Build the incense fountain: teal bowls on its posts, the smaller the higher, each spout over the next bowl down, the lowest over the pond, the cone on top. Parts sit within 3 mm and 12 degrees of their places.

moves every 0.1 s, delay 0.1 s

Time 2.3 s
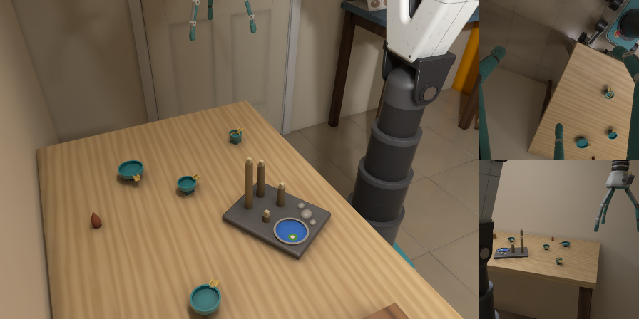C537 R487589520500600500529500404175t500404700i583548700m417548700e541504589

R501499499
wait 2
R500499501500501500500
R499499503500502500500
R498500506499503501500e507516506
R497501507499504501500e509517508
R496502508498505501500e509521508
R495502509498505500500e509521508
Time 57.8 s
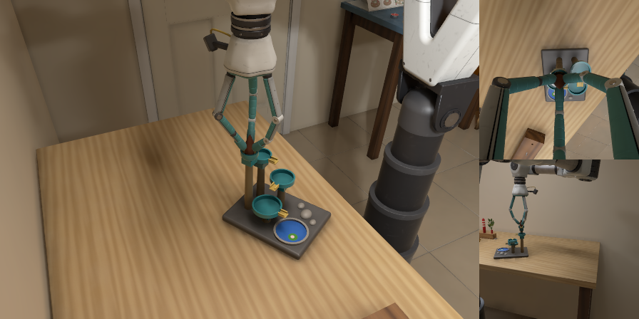C537 R504601397500600500593500537012t500489698i511507698m490507698e484532483

R502504499
Rt500512496i481490492m519491492
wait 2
Rt500509497i486493494m514493494
Rt500503499i495497498m505498498
Rt500499500i501500500m499500500
Rt500499500i501501500m499501500
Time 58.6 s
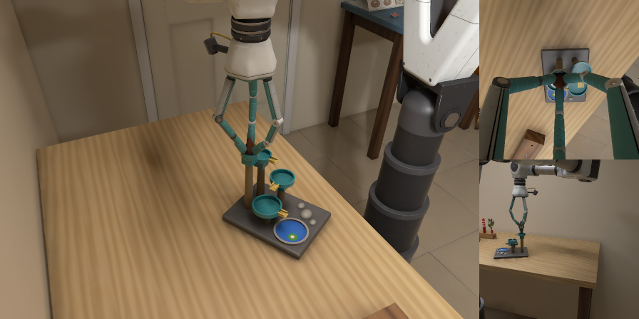C537 R504602397500600500593500537015t500487699i513508699m488507699e484532483

Rt500498500i501501500m499501500
Rt500498500i501501500m498501500
Rt500497500i503502500m497501500
Rm498501500
hold
hold
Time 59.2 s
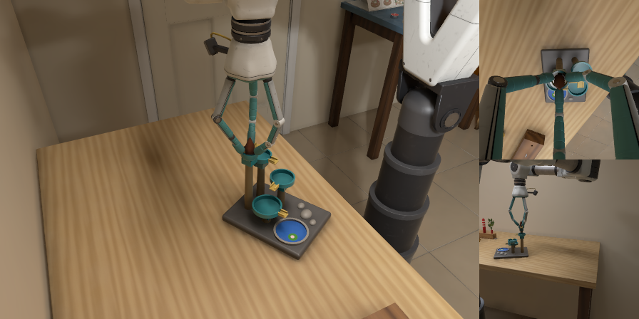C537 R504602397500600500593500537022t500484699i515510699m485509699e484532483

hold
R501497500
R501495500
R501490500
R501484499t500496500i502501500m497502500
R500470500t500490501i508504501m491505501
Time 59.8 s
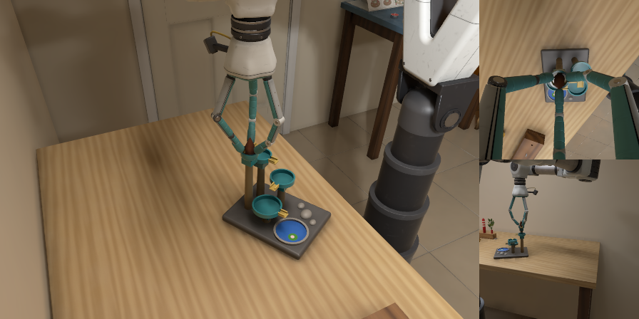C537 R504600397500600500593500537022t500483699i516510699m485509699e484531483

R497458503t500485501i512507501m487507501
R488454512t500483501i515508501m485508501
R477459522t500483500i516508500m485509500
R464470534t500483500i516509500m485509500
R455481542t500487500i512507500m488507500
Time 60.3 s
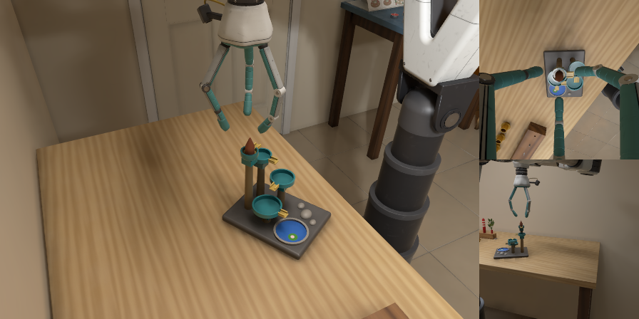C537 R498585402500600500593500537075t500456700i538522700m462522700e485524489

R452490545i506504500
R454496543
R462498535
R472499526
R484499515
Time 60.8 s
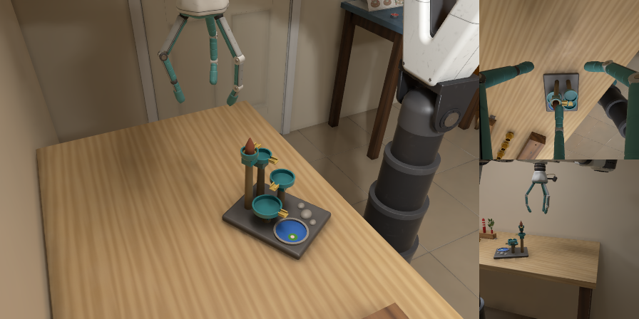C537 R483583417500600499593500537090t500449700i544526700m456526700e488524505

R493499507
hold
hold
hold
hold
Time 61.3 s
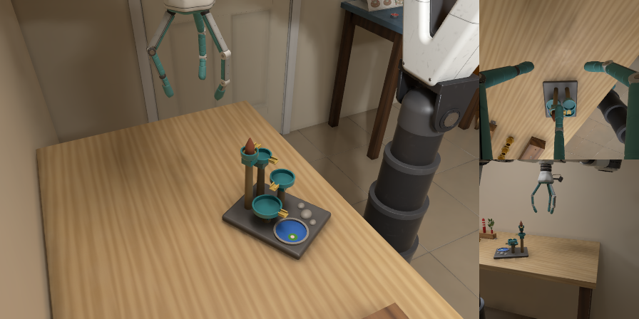C537 R480583420500600500593500537090t500449700i544526700m456526700e489524507

hold
hold
hold
hold
hold
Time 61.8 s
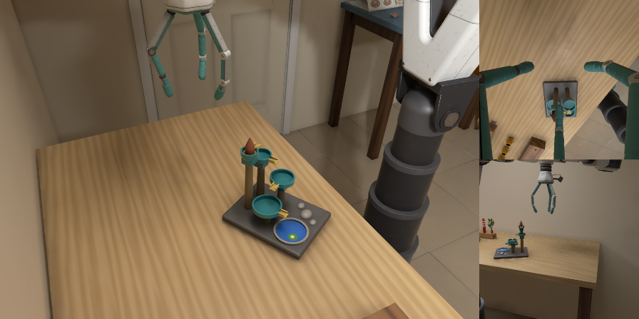C537 R480583420500600500593500537090t500449700i544526700m456526700e489524507

done
